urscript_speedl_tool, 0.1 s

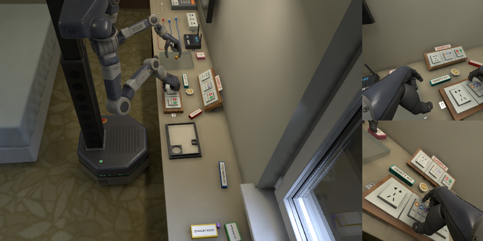R 15 1275 1293, 0 100 1, 99 0 11, 40, tips 15 9 124, 15 84 126, 6 43 74, -10 40 66, -21 39 60. L 20 1202 1517, 6 85 -53, -99 0 -11, 40, tips 15 -9 125, 15 -84 125, 6 -44 74, -10 -40 66, -21 -39 60. Base. Camera 1327, 4 77 64, 100 -6 0

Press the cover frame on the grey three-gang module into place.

speedl(in_tool([0.004, -0.002, 0.043, 0.00, 0.00, 0.00]), a=5) # right
rq_move(149) # right
set_thumb([0.000, 0.000, 0.000]) # right
set_index([0.000, 0.000, 0.000]) # right
set_middle([0.000, 0.000, 0.000]) # right
set_ring([0.000, 0.000, 0.000]) # right
set_little([0.000, 0.000, 0.000]) # right
speedl(in_tool([0.002, 0.004, -0.001, 0.00, 0.00, 0.00]), a=5) # left
rq_move(149) # left
set_thumb([0.000, 0.000, 0.000]) # left
set_index([0.000, 0.000, 0.000]) # left
set_middle([0.000, 0.000, 0.000]) # left
set_ring([0.000, 0.000, 0.000]) # left
set_little([0.000, 0.000, 0.000]) # left
set_base([0.000, 0.000, 0.00])
